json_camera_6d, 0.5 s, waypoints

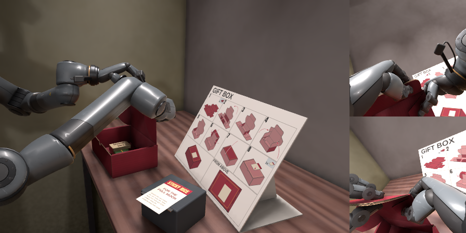R -73 -16 874, -49 23 84, 85 -5 52, 2, tips 15 27 123, 23 44 123, 6 47 123, -13 48 121. L -114 -93 832, 75 62 24, -61 78 -12, 0, tips 17 -40 123, 24 -53 125, 6 -53 124, -13 -53 121. Base. Camera 429, 2 -96 -29
{"right": {"position": [-0.073, -0.016, 0.874], "rotation": [-0.159, -0.972, 0.171, 0.854, -0.049, 0.517], "gripper": 0.002, "thumb": [0.015, 0.027, 0.123], "index": [0.023, 0.044, 0.123], "middle": [0.006, 0.047, 0.123], "ring": [-0.013, 0.048, 0.121]}, "left": {"position": [-0.114, -0.093, 0.832], "rotation": [0.265, 0.058, -0.963, -0.610, 0.783, -0.121], "gripper": 0.000, "thumb": [0.017, -0.040, 0.123], "index": [0.024, -0.053, 0.125], "middle": [0.006, -0.053, 0.124], "ring": [-0.013, -0.053, 0.121]}, "base": [0.000, 0.000, 0.000]}

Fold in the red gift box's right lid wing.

{"right": {"position": [-0.066, -0.015, 0.877], "rotation": [-0.121, -0.975, 0.189, 0.850, -0.003, 0.527], "gripper": 0.000, "thumb": [0.022, 0.066, 0.105], "index": [0.021, 0.026, 0.112], "middle": [0.006, 0.036, 0.116], "ring": [-0.013, 0.043, 0.118]}, "left": {"position": [-0.114, -0.054, 0.845], "rotation": [0.221, 0.133, -0.966, -0.425, 0.905, 0.027], "gripper": 0.000, "thumb": [0.023, -0.079, 0.100], "index": [0.022, -0.027, 0.112], "middle": [0.006, -0.042, 0.119], "ring": [-0.012, -0.047, 0.118]}, "base": [0.000, 0.000, 0.000]}
